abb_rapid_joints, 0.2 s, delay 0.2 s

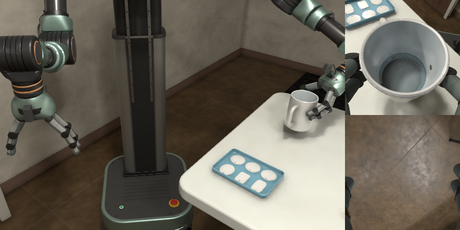R joints 27 0 87 0 -115 -90, 544 -237 156, 0 0 -100, 0 100 0, 126, tips 0 -75 146, 12 74 147, -12 74 147. L joints -6 58 55 113 -91 -31, 348 501 106, 14 -77 -62, -98 -17 0, 72, tips 0 46 145, 12 -43 147, -12 -43 146. Torso joints 760. Camera 1181 -3 632, -84 9 -53, 11 99 0
T_ROB_R: MoveAbsJ [27.1,0.1,87.4,0.0,-114.5,-90.1], vmax, fine, tool0;
T_ROB_R: g_MoveTo 126.1;
T_ROB_R: Set_thumb [0.0,-74.9,145.6];
T_ROB_R: Set_index [11.5,73.6,146.7];
T_ROB_R: Set_middle [-11.5,73.6,146.7];
T_ROB_L: MoveAbsJ [-5.6,57.7,55.5,112.7,-91.3,-30.7], vmax, fine, tool0;
T_ROB_L: g_MoveTo 71.8;
T_ROB_L: Set_thumb [0.0,45.6,145.3];
T_ROB_L: Set_index [11.5,-43.5,146.6];
T_ROB_L: Set_middle [-11.5,-43.2,146.3];
Set_torso [759.6];

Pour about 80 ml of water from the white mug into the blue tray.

T_ROB_R: MoveAbsJ [27.0,0.1,87.7,0.1,-114.6,-90.1], vmax, fine, tool0;
T_ROB_L: MoveAbsJ [8.5,50.4,56.7,99.2,-91.9,-21.9], vmax, fine, tool0;
T_ROB_L: g_MoveTo 57.2;
T_ROB_L: Set_thumb [0.0,9.2,136.5];
T_ROB_L: Set_index [11.5,-14.5,141.6];
T_ROB_L: Set_middle [-11.5,-14.2,141.4];
